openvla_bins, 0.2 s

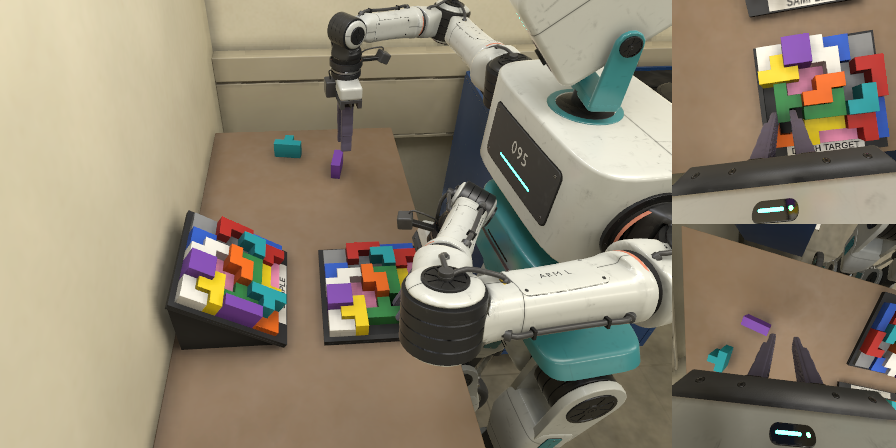R 20 -195 1170, -1 74 67, 17 66 -73, 31. L 124 157 929, -33 72 61, -8 -67 74, 22. Base. Camera 778, 1 -74 -67

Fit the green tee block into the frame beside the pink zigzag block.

128 128 128 128 128 128 62 128 128 128 128 128 128 74 128 128 128
